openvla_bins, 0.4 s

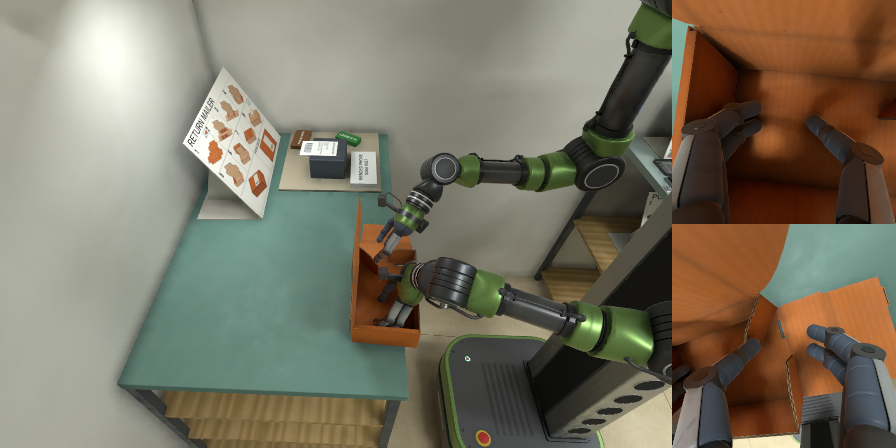R 116 60 948, -45 64 62, 30 -55 78, 51, tips 0 -35 146, 12 33 147, -12 33 146. L 107 195 863, -47 62 63, 9 -67 74, 50, tips 0 34 146, 12 -33 146, -12 -33 147. Base. Camera 1646, -2 -69 -73

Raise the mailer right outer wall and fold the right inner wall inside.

157 88 131 90 152 132 102 128 129 128 128 128 128 128 128 128 128 128 128 128 128 128 135 128 128 128 128 128 128 128 128 128 128 128 128
